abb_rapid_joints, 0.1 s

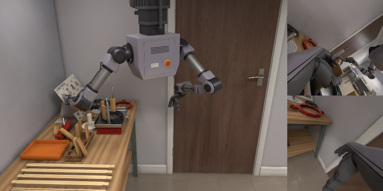R joints -57 12 136 10 -46 8, 162 -270 31, -9 14 -99, 100 2 -9, 96, tips 15 -12 123, 26 105 124, 5 106 125, -16 106 122, -40 102 103. L joints -6 42 84 131 -105 -9, 255 289 156, -74 -67 4, -67 74 1, 36, tips 15 -21 124, 23 -72 125, 5 -72 125, -12 -43 56, -28 -40 51. Torso joints 671. Base. Camera -1310 704 815, 84 -40 -36, -44 -90 -3
T_ROB_R: MoveAbsJ [-57.3,11.5,136.1,9.8,-45.6,8.5], vmax, fine, tool0;
T_ROB_R: g_MoveTo 96.0;
T_ROB_R: Set_thumb [15.0,-12.1,123.1];
T_ROB_R: Set_index [25.9,105.4,124.4];
T_ROB_R: Set_middle [5.0,106.3,125.3];
T_ROB_R: Set_ring [-16.1,106.2,121.7];
T_ROB_R: Set_little [-39.7,102.0,103.2];
T_ROB_L: MoveAbsJ [-6.0,41.9,83.7,131.0,-105.2,-9.2], vmax, fine, tool0;
T_ROB_L: g_MoveTo 35.8;
T_ROB_L: Set_thumb [14.9,-20.9,124.3];
T_ROB_L: Set_index [22.7,-71.7,125.3];
T_ROB_L: Set_middle [5.0,-71.7,125.5];
T_ROB_L: Set_ring [-11.8,-42.7,55.8];
T_ROB_L: Set_little [-27.8,-40.4,51.1];
Set_torso [671.0];
Set_base [0.0,0.0,0.0];

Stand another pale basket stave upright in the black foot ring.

T_ROB_R: MoveAbsJ [-57.3,11.5,136.1,9.8,-45.6,8.4], vmax, fine, tool0;
T_ROB_R: Set_thumb [15.0,-12.0,123.1];
T_ROB_R: Set_ring [-16.1,106.2,121.8];
T_ROB_L: MoveAbsJ [-7.1,44.0,86.3,133.4,-103.6,-8.1], vmax, fine, tool0;
T_ROB_L: g_MoveTo 51.3;
T_ROB_L: Set_thumb [14.9,-11.9,124.3];
T_ROB_L: Set_index [23.7,-80.7,125.3];
T_ROB_L: Set_middle [5.0,-80.7,125.5];
T_ROB_L: Set_ring [-11.8,-40.7,61.8];
T_ROB_L: Set_little [-27.8,-39.4,55.1];
Set_base [0.0,-0.2,0.0];
